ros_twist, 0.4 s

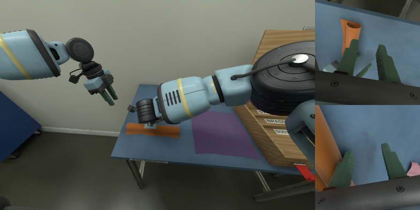R 566 57 36, 58 -2 -81, 81 0 58, 44. L 553 238 153, 0 -26 -97, 100 -1 0, 30. Base. Head 5 42. Camera 207 7 451, 74 7 -67, 9 -100 0

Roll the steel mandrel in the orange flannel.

right_twist: {linear: {x: -0.055, y: 0.002, z: 0.025}, angular: {x: 0.00, y: 0.00, z: 0.00}}
right_gripper: {position: 0.044}
left_twist: {linear: {x: 0.000, y: 0.000, z: 0.000}, angular: {x: 0.00, y: 0.00, z: 0.00}}
left_gripper: {position: 0.030}
cmd_vel: {linear: {x: 0.000, y: 0.000}, angular: {z: 0.000}}
head: {pan: 0.00, tilt: 0.00}
